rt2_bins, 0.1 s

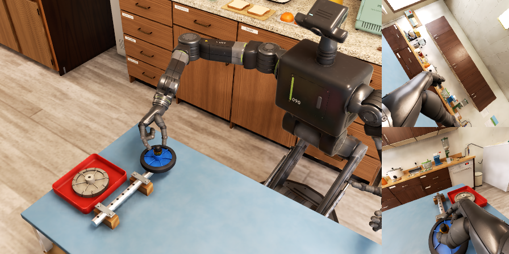R 603 -253 984, 30 72 -63, 92 -38 0, 22, tips 15 21 124, 15 72 126, 6 44 74, -10 40 66, -22 40 59. L 428 379 1100, 72 -63 28, -61 -77 -17, 96, tips 15 12 123, 21 -106 124, 4 -106 125, -13 -107 122, -28 -104 102. Base. Camera 1192 517 1899, -53 -54 -66, -71 70 0

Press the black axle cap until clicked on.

0 128 128 132 118 132 128 197 128 128 128 128 128 128 128 128 128 128 128 128 128 128 128 128 128 128 128 128 128 0 128 128 128 128 128 128 128 128 128 128 128 128 128 128 128 128 128 128
